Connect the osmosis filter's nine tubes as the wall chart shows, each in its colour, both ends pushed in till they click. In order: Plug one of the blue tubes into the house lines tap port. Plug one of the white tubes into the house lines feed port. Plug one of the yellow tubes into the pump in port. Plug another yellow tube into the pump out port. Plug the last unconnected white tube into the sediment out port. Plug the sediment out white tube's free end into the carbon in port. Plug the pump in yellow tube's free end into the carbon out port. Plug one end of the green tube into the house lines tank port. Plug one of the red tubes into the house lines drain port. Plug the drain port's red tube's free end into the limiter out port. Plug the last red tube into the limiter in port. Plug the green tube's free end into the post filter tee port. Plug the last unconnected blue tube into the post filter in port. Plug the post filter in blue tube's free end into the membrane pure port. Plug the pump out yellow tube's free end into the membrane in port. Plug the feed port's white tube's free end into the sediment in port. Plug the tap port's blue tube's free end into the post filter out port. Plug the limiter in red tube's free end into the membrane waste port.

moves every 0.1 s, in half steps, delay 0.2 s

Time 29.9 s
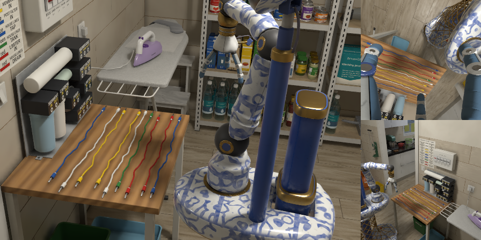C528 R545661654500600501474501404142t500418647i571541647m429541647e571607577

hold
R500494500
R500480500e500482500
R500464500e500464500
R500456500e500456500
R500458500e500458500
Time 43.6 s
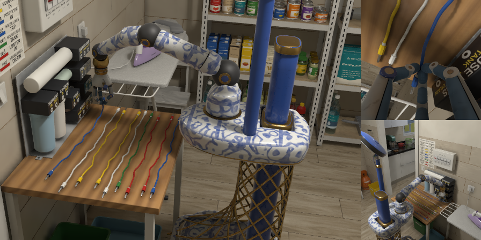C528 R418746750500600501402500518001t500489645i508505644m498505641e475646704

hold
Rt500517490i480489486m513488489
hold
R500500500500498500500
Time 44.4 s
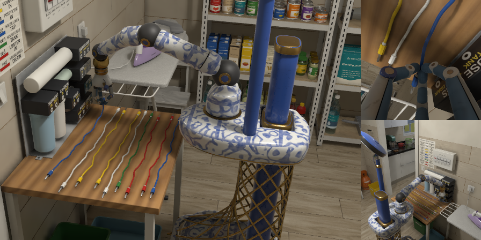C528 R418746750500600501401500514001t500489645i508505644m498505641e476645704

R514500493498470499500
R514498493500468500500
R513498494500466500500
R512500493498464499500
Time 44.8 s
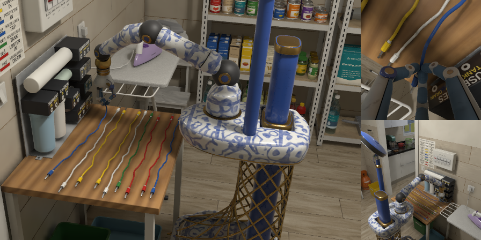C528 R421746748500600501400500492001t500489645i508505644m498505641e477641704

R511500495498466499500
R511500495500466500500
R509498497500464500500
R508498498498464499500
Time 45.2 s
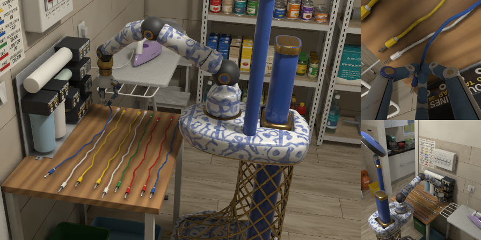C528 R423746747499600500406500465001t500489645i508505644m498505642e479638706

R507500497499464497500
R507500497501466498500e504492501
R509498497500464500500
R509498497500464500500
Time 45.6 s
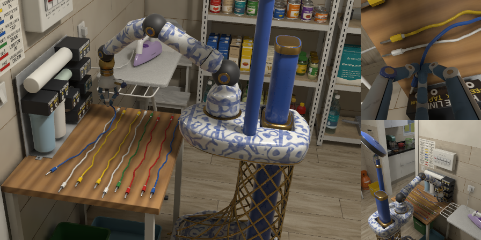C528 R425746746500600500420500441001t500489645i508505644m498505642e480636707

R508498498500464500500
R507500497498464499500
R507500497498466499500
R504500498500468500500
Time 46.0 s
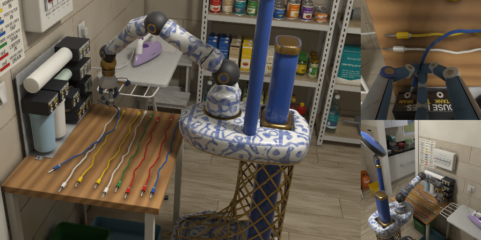C528 R427746746500600500439500420001t500489645i508505644m498505642e482634709

R497504498500472500500
R488508499500478500500e493512500
R481510504500486500500
R478512504500492500500
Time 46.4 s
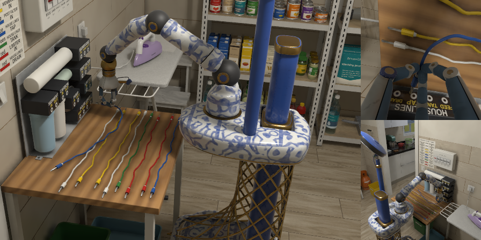C528 R426747745500600500458500409001t500489645i508505644m498505642e482635710

R482508502
R489506502
R494502501
hold
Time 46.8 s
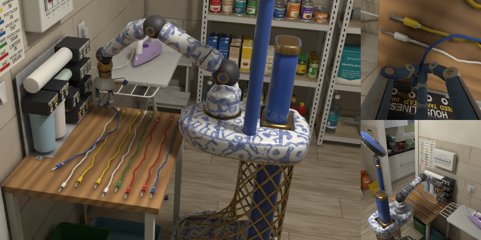C528 R422749746500600499461500408001t500489645i508505644m498505642e480639711

hold
R496502499t500520488i478487483m516486486
R492506497502498501500t500522487i476486481m518485484
R489510495502496501500t500522486i476486480m519485483
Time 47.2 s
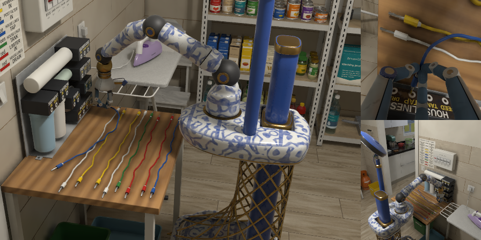C528 R422749746500600499461500408001t500489645i508505644m498505642e480640711

R484512494501496503500
R482508498i475486480
R484502502
R482500502
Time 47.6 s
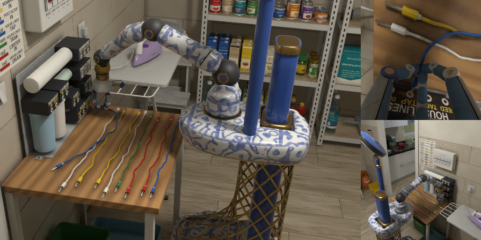C528 R418751745499600500463500407001t500489645i508505644m498505642e478642711

R481498504
R483496503
R487496501i476486480
R490498501t500516491i482489487m512489490
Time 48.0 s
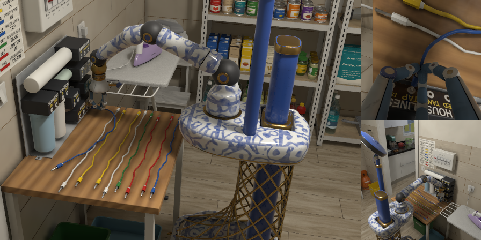C528 R415751746499600500463500407001t500489645i508505644m498505642e477646712

Rt500504498i496497497m499497500
R494498501t500495501i506503502m488503504
Rt500494501i508504502m486504505
Rt500494501i508505502m485505505
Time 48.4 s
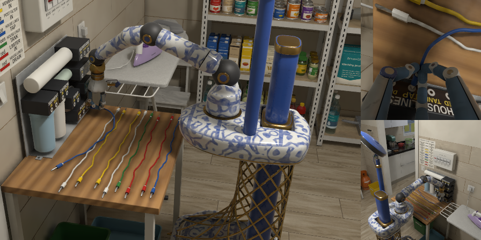C528 R414751746499600500463500407004t500487646i509505645m497505642e477647712

Rt500497501i504503502m489503504
Ri501501501m488503504
Rm487503504
Rm486503505
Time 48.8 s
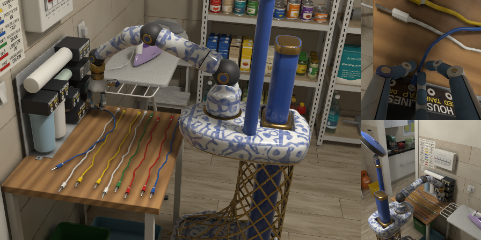C528 R414751746499600500463500407016t500482647i516509647m491507644e477647712

R497500501501500503500m485504505
R499502502504496515500m485504505
R502502501508490527500m484504505
R506502499509490533500m484503505
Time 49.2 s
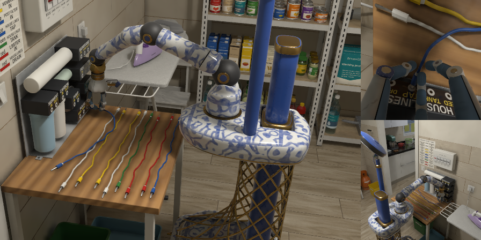C528 R414751746494600501464499407017t500482647i515509647m488509645e478644712

R508502498509490533500
R510500499509490533500m496498501
R509502497508490532500m501497500
R509504497508490532500m506497498
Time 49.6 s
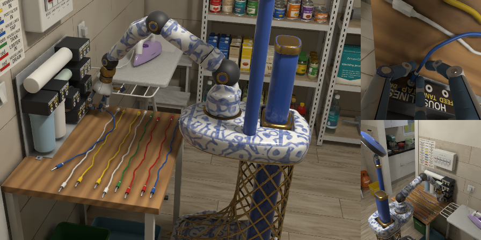C528 R414751746470595507472498404027t500482647i515509647m473512650e485633715

R508504498509490533500m510498497
R508504498509488533500m509499497
R508502496509488530500m506499498
R504500498504494519500m503499499
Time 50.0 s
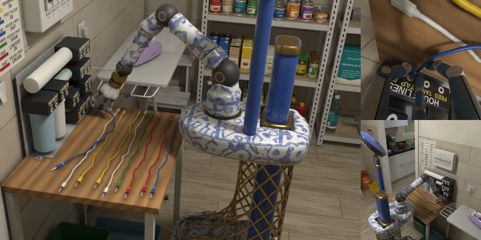C528 R415752745447584511480500402022t500482647i515509647m482510648e494631730

R501500498
hold
hold
hold
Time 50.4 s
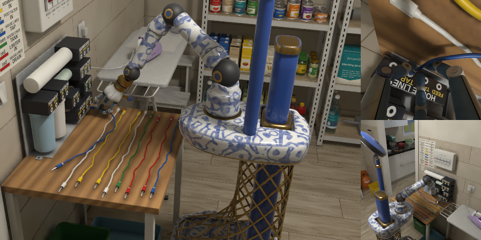C528 R416751745440579511482500402020t500482647i515509647m484509647e498633736

R501498503t500504500i497498500m503499500
Rt500505498i495497498m505498498
R501498503t500512494i485491491m515492492
Rt500503500i497498500m503498500
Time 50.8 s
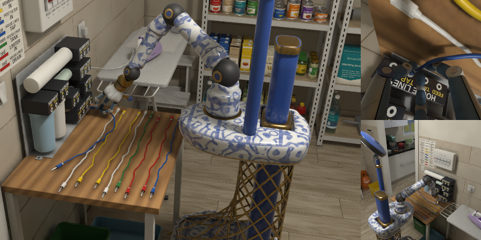C528 R416751746440579511482500402015t500485647i513508647m486508646e499633737

Rt500502501i501500501m501499502
R500498500t500496501i504502502
Rt500497500m501499501
Rm503498501
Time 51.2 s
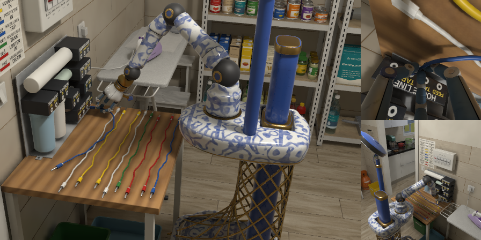C528 R416751746440579511482500402009t500487646i512507647m491505646e499633737

Rm504498500
Rm504497500
Rm505497499
Rm506497499
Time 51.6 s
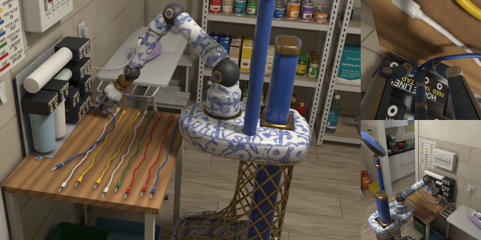C528 R416751746439579511482500402010t500485646i514508647m493504647e499633737

Rm506497499
Rt500506498i492495496m510494494
Rt500516492i480489488m521488483
Rt500503501i497498501m503498499
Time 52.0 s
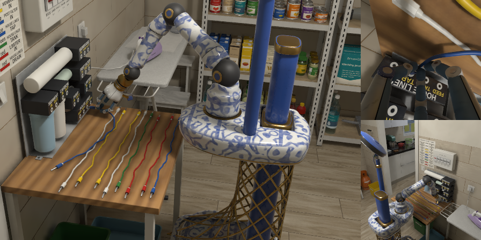C528 R416751746439579511482500402007t500486646i513507646m495503648e499633737

Rt500497502i501500503
Rt500496502i501500503m501500500
Ri497499501
Ri496498500
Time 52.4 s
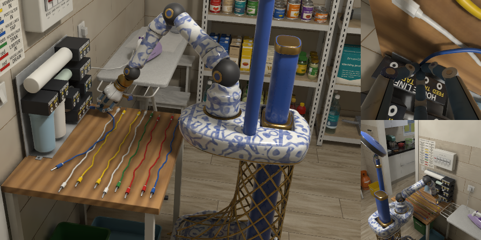C528 R416751746439579511482500402002t500487647i508505646m496502648e499633737

Ri495497500
Ri495497500m502500499
R492500502i494496499
R485498504t500503499i495497497m505498497
R481498504t500513494i482490488m518491488
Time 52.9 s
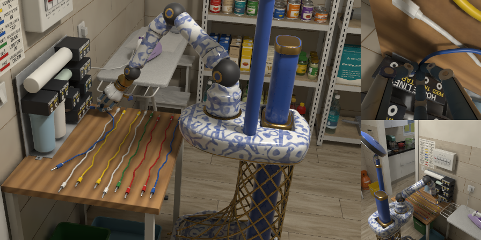C528 R415751746440579511482500402002t500486647i507504649m495502648e499633736

R478498504t500521488i472484476m529485477
R477498506t500524485i467482470m532483471
R473498508
R468498508
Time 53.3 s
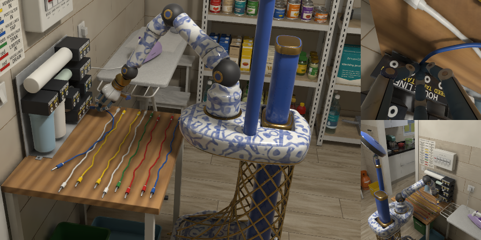C528 R413750746440579510482500402000t500490645i508502648m499500646e497633735

R468500508t500520487m526484475
hold
hold
R476502508502498504500
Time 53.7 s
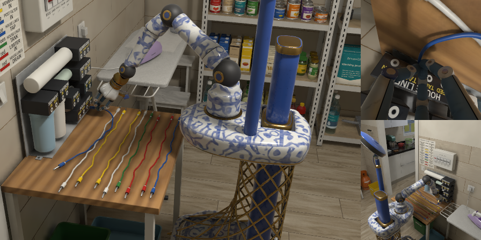C528 R411750746441580510482499402000t500492644i512498648m505502643e496634733

hold
R477502506
R486502503
R496502502t500518488i463486470m522483477
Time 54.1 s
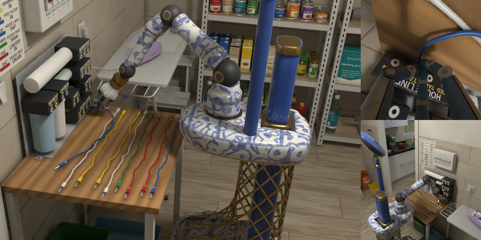C528 R411750746441580511482500402001t500492644i512498648m505502643e496634733

R498502503t500511493i471491479m513489486
Rt500497500i491502493m493501499
Rt500486502i507511498m478509503
R492502504t500484503i510513499m477509504
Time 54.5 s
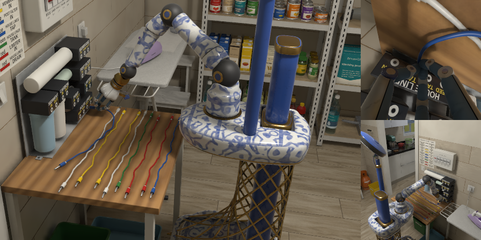C528 R412750746440579511482500402001t500492643i512498647m503503643e496633734

Rt500483504i510514500m481507504
Rt500494502i508510501
Rt500499500i502504500
Rt500502500i499499501m499500500
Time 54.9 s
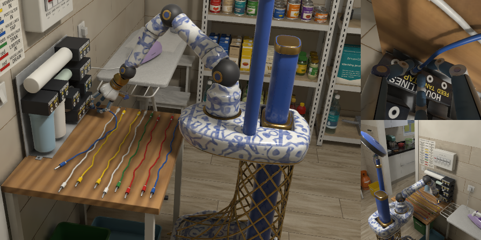C528 R411750747440579511482500402032t500475647i521513646m481511647e496634735

R504500498
R509500497t500501500
R516500498
R521502497e514498514
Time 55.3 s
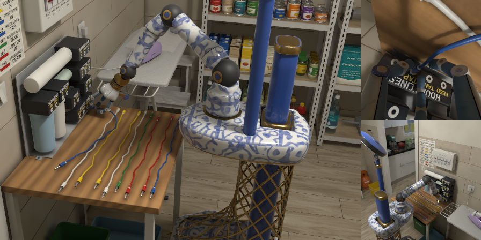C528 R412750746439579511483500402031t500477647i521513647m480512647e497633735

R518502498
R511500498
R506500499
hold
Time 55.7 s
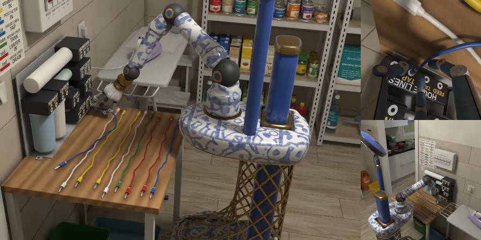C528 R415750746439579511482500402031t500477647i520512647m480511647e499633737

hold
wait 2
R499502502
hold
R500502500
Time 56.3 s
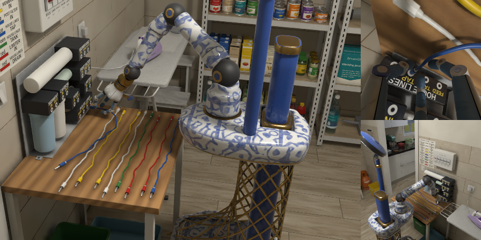C528 R416751746439579511483500402031t500477647i520512647m480511647e499633737

R500502500t500503500i497498500m503498500
Rt500505500i495497500m504497500
Rt500505500i495497500m504497500
Rt500505500i495497500m505497500
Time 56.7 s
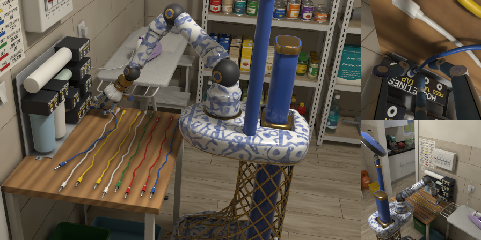C528 R416751746439579511483500402026t500479647i518511647m482510647e499633737

Rt500505500i495497500m505498500
Rt500505500i495497500m505498500
Rt500505500i494496499m505497500
Rt500505500i494496499m505497500
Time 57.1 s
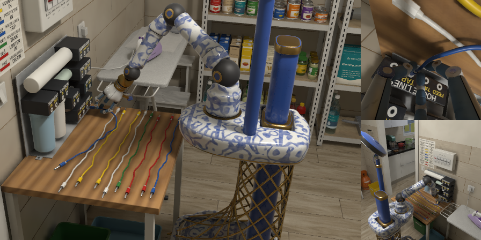C528 R416751746439579511483500402013t500485647i513508647m487507647e499633737

Rt500505500i495497500m505497500
Rt500506499i494497499m505497499
Rt500507499i493496499m506496499
Rt500503499i497498498m507496499
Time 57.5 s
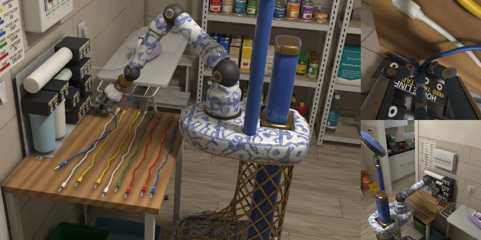C528 R416751746439579511482500402006t500489648i510506648m491506648e499633737

R498500499m505497498
Rt500516492i481488488m518489488
Rt500527484i468481475m531482474
Rt500535475i461476461m539477460
Ri462476462
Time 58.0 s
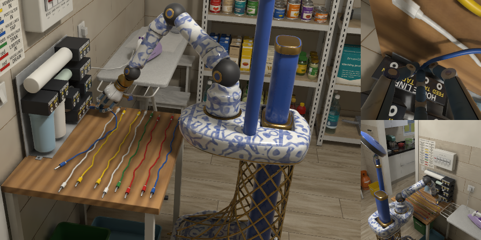C528 R416751746439579511483500402004t500489648i508506648m492505649e499633737

R493500500
R486500503m537478461
R481500504
R478500504
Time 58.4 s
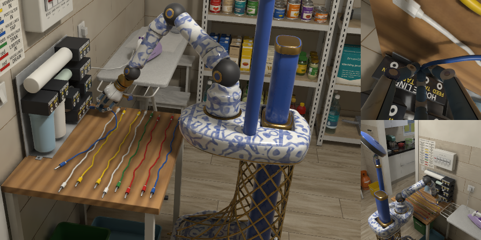C528 R415751746439579511483500402002t500490648i507506647m494505648e499633737

R472500506i464476463m535477462
R469500503t500532477i467476465m535476463
R468500505
R475502505
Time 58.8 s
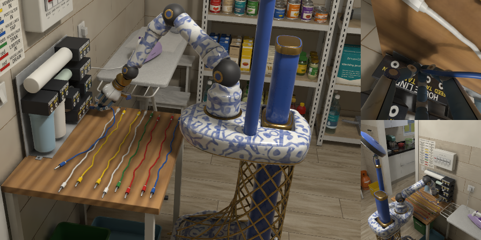C528 R413750746440579511483500402000t500492647i503506646m495507647e497634735

Ri467477464
R482502502i467476465
Ri466476464
hold
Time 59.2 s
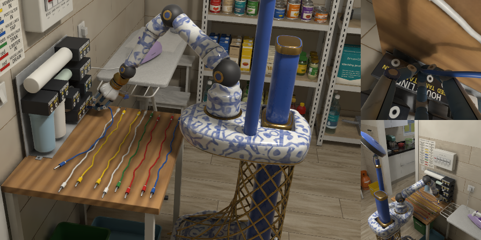C528 R411750747440579511482500402000t500491647i503506646m494506647e496634735

hold
R487502501
R493502500i467477465
R498502499t500523485i476482477m527482475
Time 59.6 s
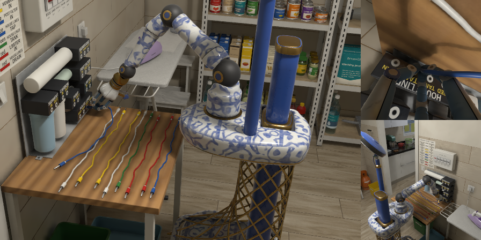C528 R411750747440579511482500402000t500491647i503506646m494506647e496634735

R501502498t500504495i496494493m507493492
R500502500t500491500i512503500m491503499
Rt500489500i515504501m488504500
R499498502t500489501i515504502m487506501
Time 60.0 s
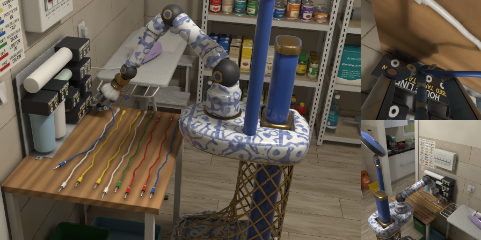C528 R412750746440579511483500402004t500488646i505507645m493505645e497634736

R504496501t500495500i511503501m493503501
R514484497t500499500i503501500m498501500
R528472494i499500500
R539460492t500501500i497499500
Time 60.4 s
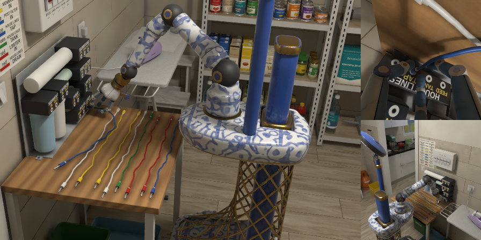C528 R413749746439579511483500402027t500479647i520511647m482510646e498632736

R546454492498504499500
R539464495495510497500
R528476497493518496500
R519488501490526493500
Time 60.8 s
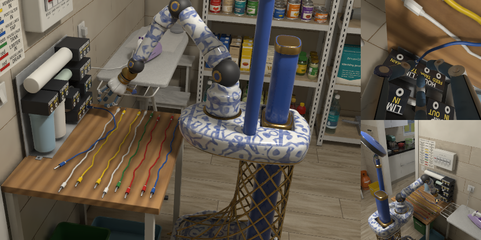C528 R422740745440579512479499402025t500480647i518510647m482510646e506622733

R512496503487530491500
R509498504487532491500
R507498504487532491500
R508498503489532491500
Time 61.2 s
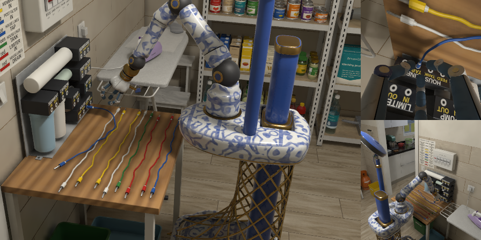C528 R426739745448584517458492410024t500480647i517510647m482510646e503618724

R509500504489534491500
R508498506487534491500
R508498506487532491500
R509498504488532492500e467510430
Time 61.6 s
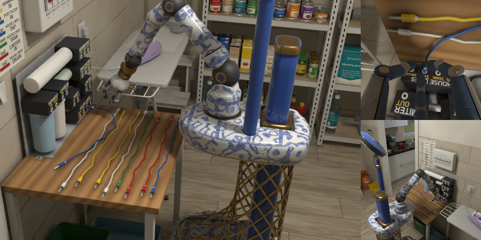C528 R428739746458589519437487424024t500480647i517510647m482510646e497617712

R508500503488534492500e466514432
R507500504489534491500e470518444
R508500506488532489500e474520456
R508500506487532491500e477520463
